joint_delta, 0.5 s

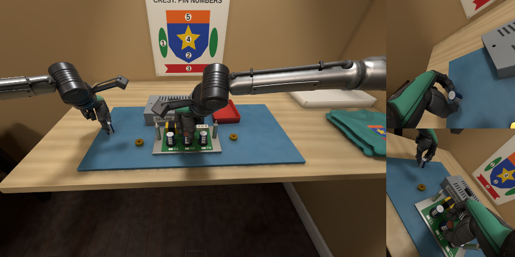R joints 116 34 -108 110 69 -57 62, 508 -4 65, 0 -1 -100, 91 42 0, 28, tips 15 26 124, 24 69 125, 6 69 125, -10 40 66, -21 39 59. L joints 119 55 -116 103 63 -67 78, 584 261 49, 0 -1 -100, -93 -37 0, 31, tips 15 -25 124, 24 -71 125, 6 -70 125, -10 -40 66, -22 -39 59. Torso joints 233. Base. Head -3 33. Camera 150 -4 393, 76 -4 -65, -5 -100 1

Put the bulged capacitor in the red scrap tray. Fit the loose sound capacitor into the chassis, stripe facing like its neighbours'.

R503497488505487508514476t500514497i499490499m500490498r500500498l500500500 L498499495501495506506473t501484496i499513499m500513498r500500499l500500500 B500500500
